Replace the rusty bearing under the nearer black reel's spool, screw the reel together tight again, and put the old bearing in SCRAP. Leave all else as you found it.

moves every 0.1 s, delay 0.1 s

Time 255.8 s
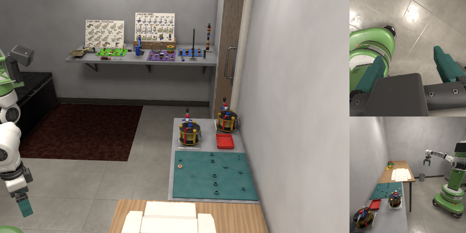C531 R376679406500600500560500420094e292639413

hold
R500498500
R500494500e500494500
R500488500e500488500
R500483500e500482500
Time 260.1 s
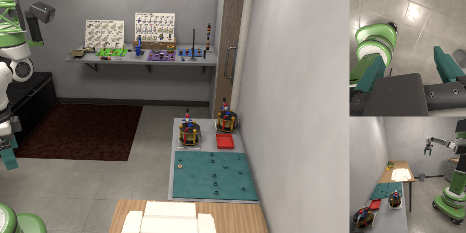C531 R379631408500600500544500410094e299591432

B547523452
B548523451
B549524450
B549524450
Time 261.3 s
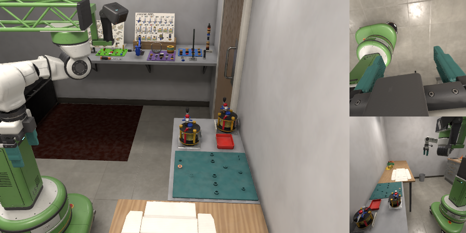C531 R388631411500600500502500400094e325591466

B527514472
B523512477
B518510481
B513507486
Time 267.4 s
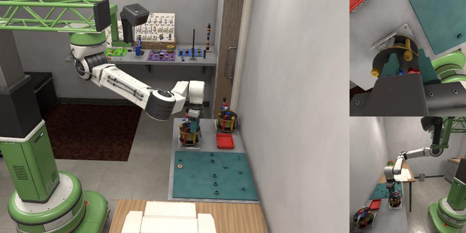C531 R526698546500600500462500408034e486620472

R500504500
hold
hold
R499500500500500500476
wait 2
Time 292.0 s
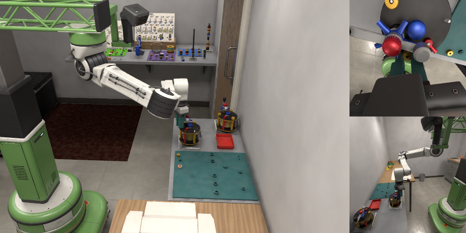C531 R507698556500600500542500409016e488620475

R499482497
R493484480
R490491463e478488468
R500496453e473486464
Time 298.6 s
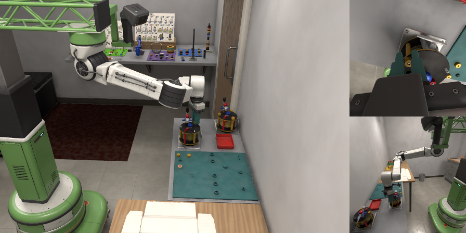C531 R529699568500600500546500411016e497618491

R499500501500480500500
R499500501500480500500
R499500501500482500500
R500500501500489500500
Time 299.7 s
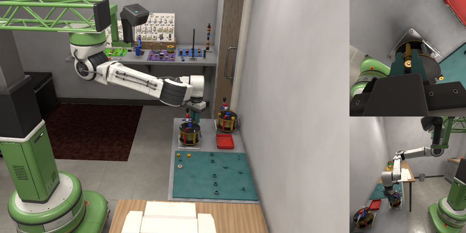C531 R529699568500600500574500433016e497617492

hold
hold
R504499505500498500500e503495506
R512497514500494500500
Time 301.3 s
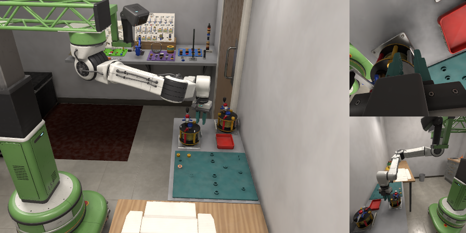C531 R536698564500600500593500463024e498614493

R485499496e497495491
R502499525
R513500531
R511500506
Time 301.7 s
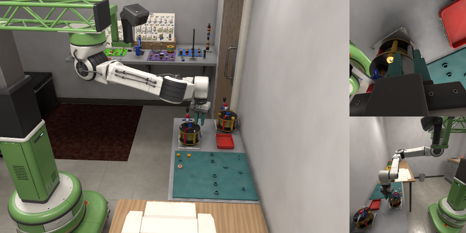C531 R535698565501600499593499462024e497613490

R499500481
R485500475
R484500496e496497490
R502500525e509500522
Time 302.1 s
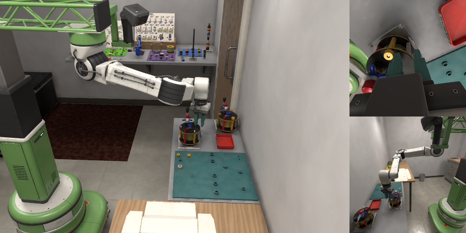C531 R533698561500600500593500462024e496613488

R512499531
R511500506
R500500481
R485500476
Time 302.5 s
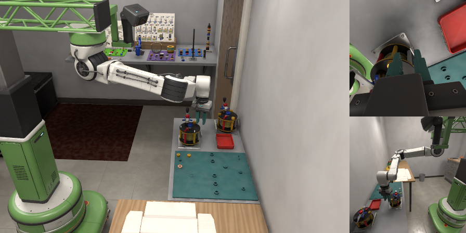C531 R536698564500600500593500462024e499613493

R484499496
R502499525e509499522
R512500531
R511500506
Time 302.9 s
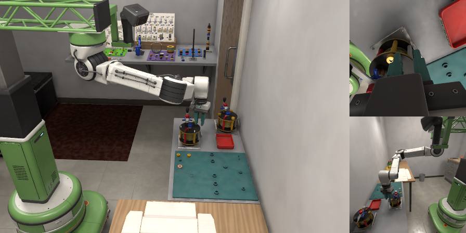C531 R535698565501600499593499462024e497613490

R499500481
R486499476
R485500496
R502500525e509500522
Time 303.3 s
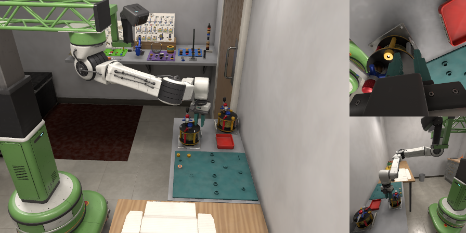C531 R533698560500600500593500462024e496613488

R512500530e512501530
R510500506e503501508
R499500481e494501485
R486500476e490498475
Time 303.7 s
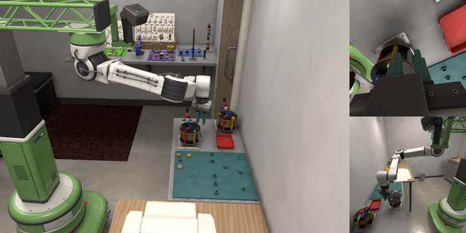C531 R536698564500600500593500462024e499613493

R485500496e496499490
R502500525e508501520
R512500531
R510500506
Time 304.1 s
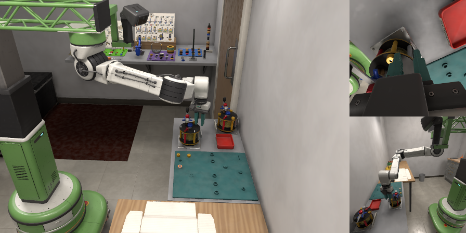C531 R535698565501600499593499462024e497613490

R499500481
R486499475
R485499496
R502500525e508502521
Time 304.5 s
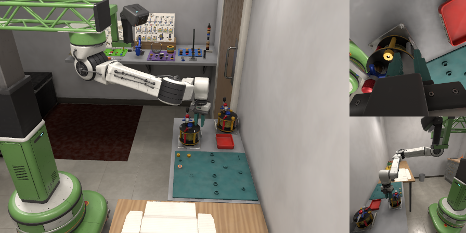C531 R532698560500600500593500462024e496613488

R512500531e512500530
R510500506
R499500481
R486500475
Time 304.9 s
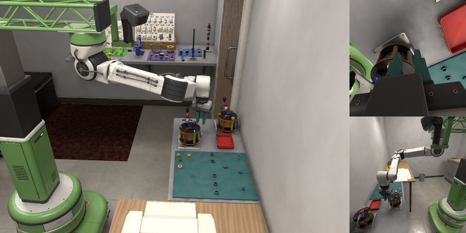C531 R536698564500600500593500462024e499613493

R485500496
R502500526
R512499541500504500500e514504538
R508499533501511501500e510502529
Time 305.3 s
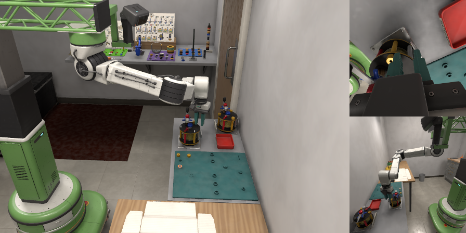C531 R535698566501600499592499462023e497614490

R503499516501525500500e504504514
R503500505501542500500e500507503
R493500497500544500500
R479500487500533500500
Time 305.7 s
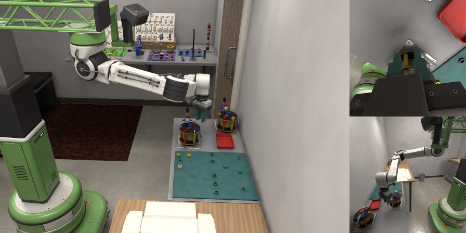C531 R536698572500600500567500426024e500616498

R476499485500519500500
R485499491500508500500
R494500497500503500500
hold
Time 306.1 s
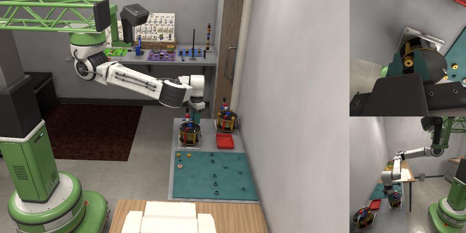C531 R529698567500600500547500412024e497618491

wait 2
R500499501500499500476
hold
R500500500500500500500
hold
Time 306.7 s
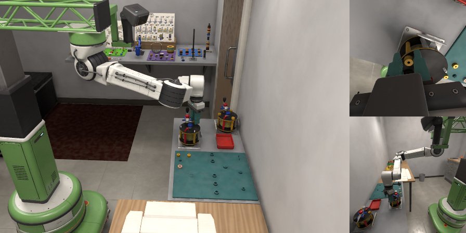C531 R528698567500600500547500412024e497618490

hold
hold
R500494500
R499484500
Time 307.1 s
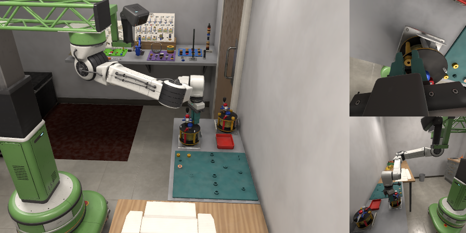C531 R528698567500600500547500412017e497618490

R508481493
R524488480e499488493
R527495466e494489483
R515497454
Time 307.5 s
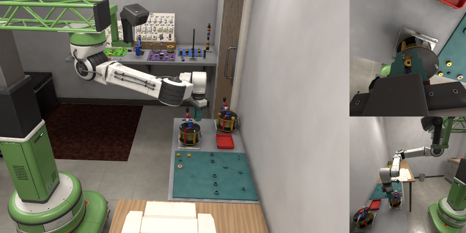C531 R533693564500600500547500412017e496614488

R503498447
R498499445e476495459
R496501445e476494463
R495505446e475496466
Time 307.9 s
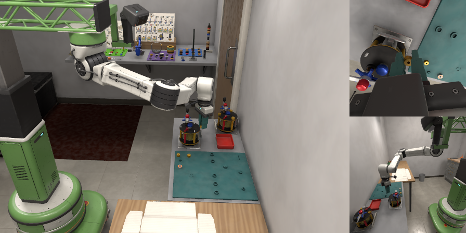C531 R536692543500600500547500412017e489612474

R496516453e477506473
R497532465e483517484
R498545480e491526496
R499552491e498528505
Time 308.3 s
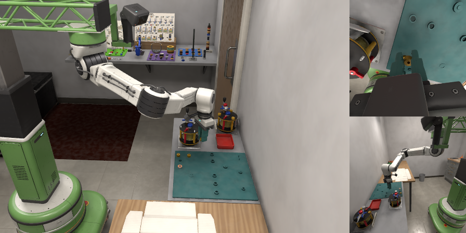C531 R535699523500600500547500412017e480614463

R499547498
R500533500
R500519500
R500511500
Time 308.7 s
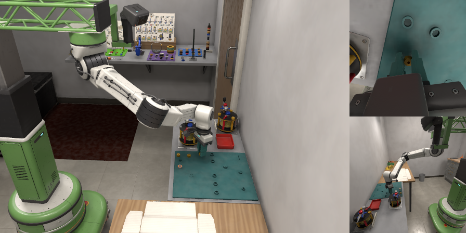C531 R534718521500600500547500412017e479625465

R500506500500500500510
R500501501500500500507
hold
hold
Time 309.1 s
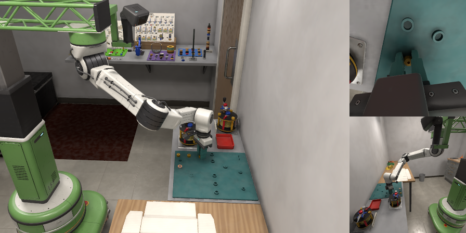C531 R534721521500600500547500412017e479627466

hold
hold
hold
hold
R500488499
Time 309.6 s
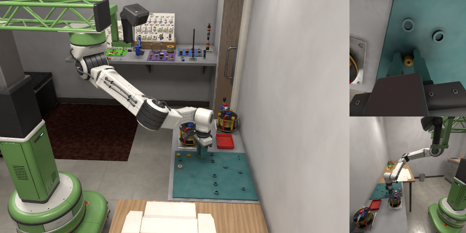C531 R534721521500600500547500412024e479627466

R500475500500499500500
R500460500500495500500e501474492
R499451501500490500506e501466491
R499445500500488500500e500463491
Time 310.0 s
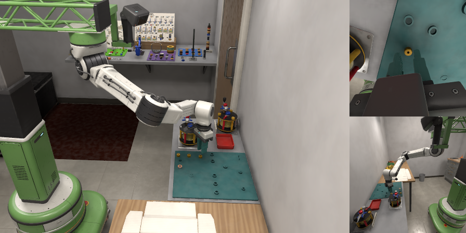C531 R535709521500600500551500414024e479621463

R499445501500487501500e500462493
R498447506500487501500e501465497
R495450514500487500500e503467500
R489460527500487500500
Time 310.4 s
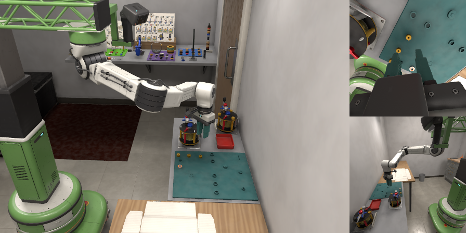C531 R534686523500600500566500425030e479606460

R484472539500487501500
R481483546500488500500
R480494549500488500500e520497525
R479500551500488500500e522500530
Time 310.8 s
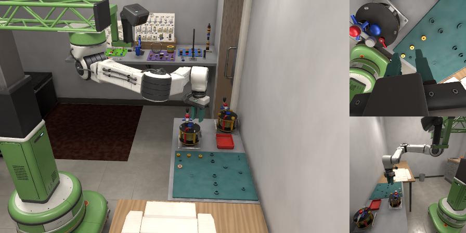C531 R527676539500600500579499439030e483598465

R480503550500487500500e522502532
R481512546500487501500
R484521539501488501500
R490526524501493500500
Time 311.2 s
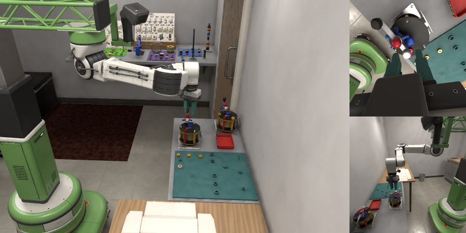C531 R519679559500600499589500455030e492599478

R496522508
R499515501
R500509500500500500500
R500504500
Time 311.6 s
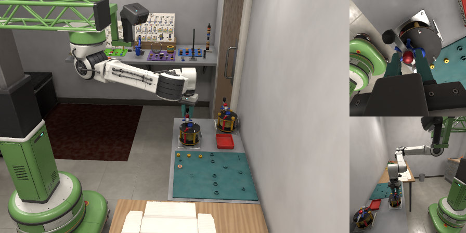C531 R517687564500600500591500458030e495607483

hold
hold
R500499499500500500470
hold
hold
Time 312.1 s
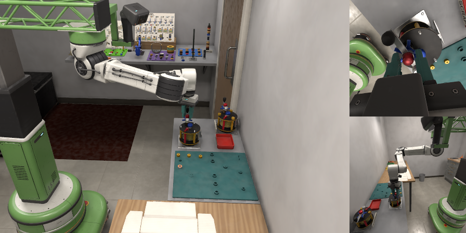C531 R517688563500600500591500459030e495607483

hold
hold
hold
hold
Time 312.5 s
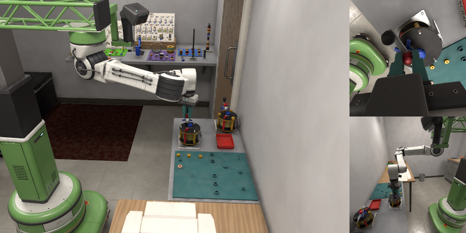C531 R517688563500600500591500459018e495607483

hold
R500496500
R500489500
R500476500e501483500
R500467498e499477495
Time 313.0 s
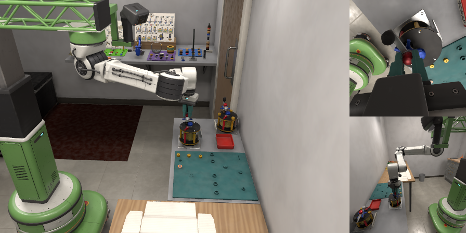C531 R517685563500600500591500458018e495606483

R503468482e491477483
R506476465e483481471
R507487453e477488464
R508495450e474492463
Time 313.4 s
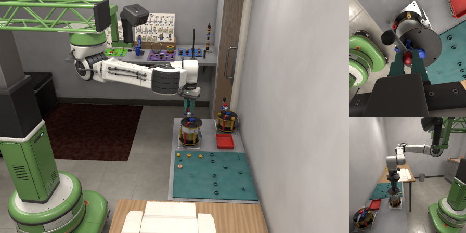C531 R519674553500600500591500458018e491598476

R508499448e474496467
R508500448e473496469
R508500448e473497472
R508503448e473499474
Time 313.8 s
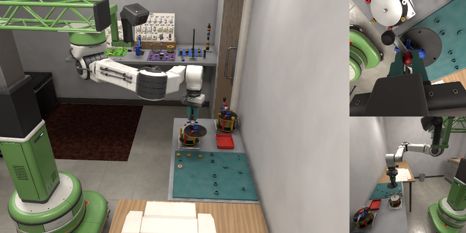C531 R522674532500600500591500459018e480595462

R507510451e475503477
R506521457e480509482
R505534470e489521489
R503544482
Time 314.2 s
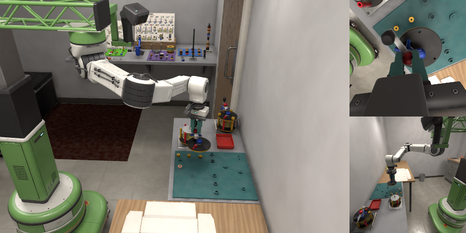C531 R525680512500600500591500459018e470597452

R501551493e501532502
R500548499e503530505
R500539501e504524506
R499528501e502517504
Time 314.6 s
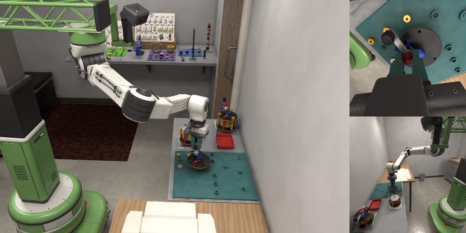C531 R526701509500600500591500459018e469610452

R499516500
R500509501500500500512
R500504501
hold
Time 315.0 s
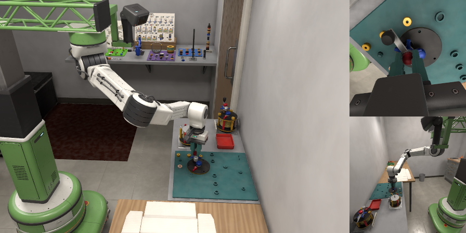C531 R526708509500600500591500459018e470615453

hold
hold
hold
hold
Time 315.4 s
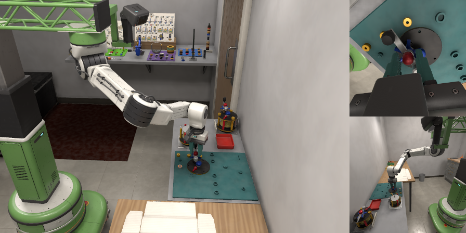C531 R526708509500600500591500459030e470616453

hold
R500486499
R500471500500501500500
R499460505500507500500
R498458511500514500500e502477499
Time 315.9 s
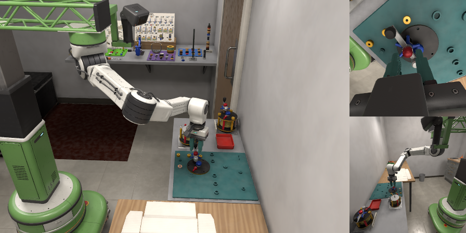C531 R526700510500600500590500457030e469612452

R498464522500517500500e507481504
R497473534500518500490e515490512
R495485543500518500500e520498517
R495494546500518500500e523504521
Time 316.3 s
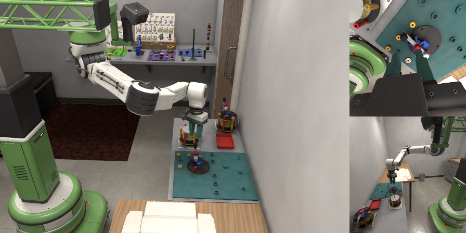C531 R525686521500600500577500436030e472605454

R495498547500518500500e525509526
R495499548500518500500e525508528
R495502548500518500500
R495506546501518500500
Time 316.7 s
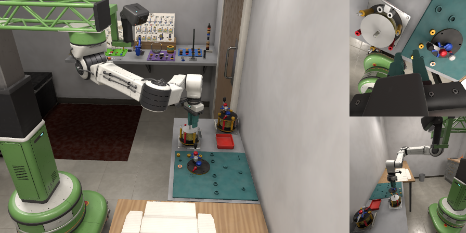C531 R522686541500600499558499418020e482607465

R496515540501518500500
R496525532500516500500
R498530518500510500500e507520517
R499528506
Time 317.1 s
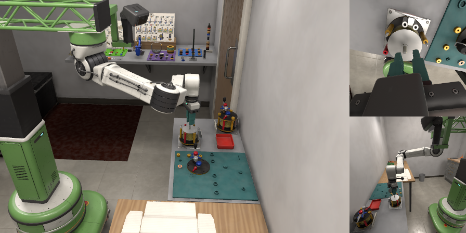C531 R521693556500600499536500407020e490616477

R500520500
R499512500
R500505500
hold
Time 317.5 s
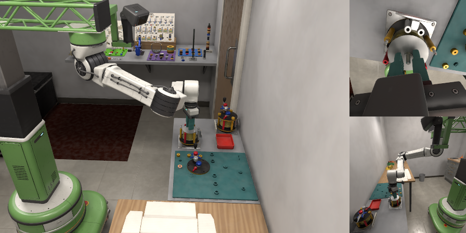C531 R521701557500600500535500406020e490621479

hold
R500499500500500500480
hold
hold
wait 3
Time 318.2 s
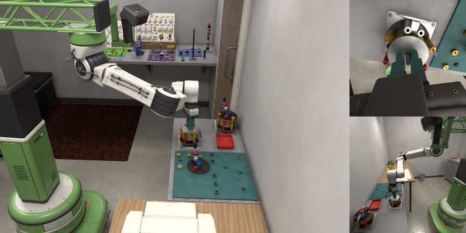C531 R521701557500600500535500406011e490621479

hold
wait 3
R499493500
R499485500
R500471500
